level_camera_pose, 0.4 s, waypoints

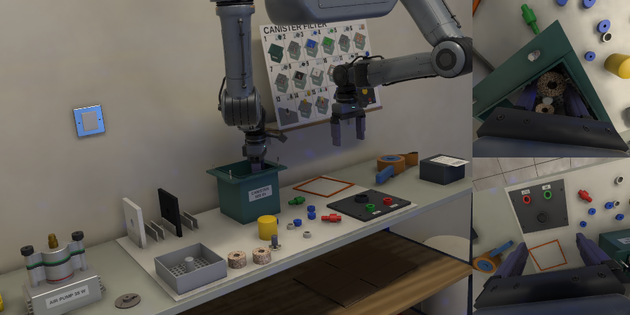R 330 413 1569, 0 100 0, -86 0 -52, 94. L 29 520 1571, 0 100 0, -23 0 -97, 49. Base. Camera 651, -3 27 96, 100 9 0
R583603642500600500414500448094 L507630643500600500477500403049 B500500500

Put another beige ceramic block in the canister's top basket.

L507638643500600500477500403064
